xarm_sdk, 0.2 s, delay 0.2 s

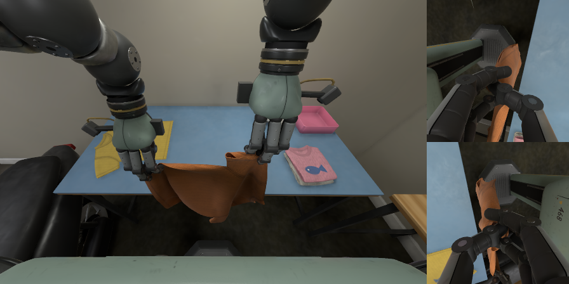R 310 -94 372, -25 1 -97, -97 0 25, 0, tips 0 5 139, 23 -8 140, 0 17 150, -23 -9 140. L 311 156 297, -25 0 -97, 97 0 -25, 0, tips 0 -5 140, 23 9 140, 0 -17 150, -23 7 141. Base. Head 0 49. Camera 131 1 603, 66 0 -75, 0 -100 0
right.set_servo_cartesian([310.4, -94.4, 372.2, 165.3, 0.5, -90.1])
right.set_gripper_position(0)
right.move_thumb(0.0, 5.1, 139.1)
right.move_index(23.0, -8.5, 139.7)
right.move_middle(0.0, 17.4, 149.6)
right.move_ring(-23.0, -9.0, 140.0)
left.set_servo_cartesian([311.0, 155.5, 297.2, -165.4, -0.2, 90.2])
left.set_gripper_position(0)
left.move_thumb(0.0, -5.4, 139.5)
left.move_index(23.0, 8.9, 140.5)
left.move_middle(0.0, -17.1, 149.9)
left.move_ring(-23.0, 7.4, 141.1)
base.move(0.0, 0.0, 0.0)
head.move(0.1, 48.7)

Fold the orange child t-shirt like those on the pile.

right.set_servo_cartesian([315.1, -95.0, 322.9, 161.8, 0.8, -90.1])
right.move_thumb(0.0, 18.4, 129.4)
right.move_index(23.0, -8.8, 139.5)
right.move_middle(0.0, -9.7, 138.5)
right.move_ring(-23.0, -9.2, 139.8)
left.set_servo_cartesian([315.1, 155.9, 248.4, -162.4, -0.2, 90.2])
left.move_thumb(0.0, -19.8, 129.4)
left.move_index(23.0, 8.9, 140.4)
left.move_middle(0.0, 9.9, 138.9)
left.move_ring(-23.0, 8.9, 140.2)
base.move(0.1, 0.0, 0.0)
head.move(0.3, 48.7)
